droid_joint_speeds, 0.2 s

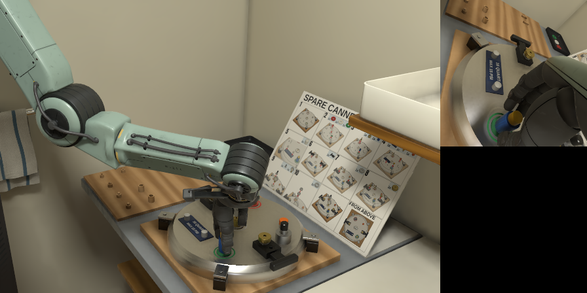R joints 100 26 62 35 -102 -110, 97 -502 92, 1 -1 -100, 98 22 0, 31, tips 19 31 149, 31 81 150, 8 81 150, -13 48 79. Torso joints 800. Base. Camera -766 -605 696, 90 13 -41, 15 -99 3

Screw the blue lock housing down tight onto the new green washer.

[-0.25, 0.54, -0.93, -0.52, -0.43, -1.49, 0.73, 0.000, 0.000, 0.000, 0.000, 0.000, 0.000, 0.000, 0.000, 0.000, 0.000, 0.000, 0.000, 0.000, 0.000, 0.000, 0.00]
